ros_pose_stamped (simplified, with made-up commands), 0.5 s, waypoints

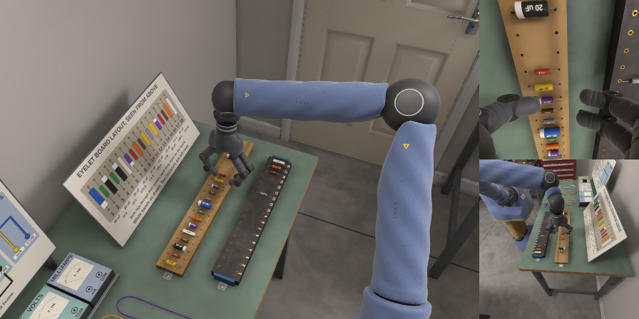R 637 -601 910, -3 21 -98, -100 8 5, 48, tips 0 -36 159, 15 35 160, -15 34 160. Base. Camera 232 147 1945, 28 -60 -75, -91 -42 0
pose: {position: {x: 0.6367, y: -0.6014, z: 0.9101}, orientation: {x: -0.672, y: 0.733, z: 0.087, w: 0.059}}
gripper: {position: 0.0479}
thumb: {thumb_x: 0.0000, thumb_y: -0.0360, thumb_z: 0.1592}
index: {index_x: 0.0152, index_y: 0.0350, index_z: 0.1599}
middle: {middle_x: -0.0152, middle_y: 0.0339, middle_z: 0.1597}
base: {forward: 0.0000, left: 0.0000, turn_left: 0.000}

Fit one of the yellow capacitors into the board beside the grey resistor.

pose: {position: {x: 0.6606, y: -0.6014, z: 0.8816}, orientation: {x: -0.671, y: 0.734, z: 0.082, w: 0.065}}
thumb: {thumb_x: 0.0000, thumb_y: -0.0366, thumb_z: 0.1591}
index: {index_x: 0.0152, index_y: 0.0349, index_z: 0.1605}
middle: {middle_x: -0.0152, middle_y: 0.0337, middle_z: 0.1595}
base: {forward: 0.0000, left: 0.0002, turn_left: 0.000}
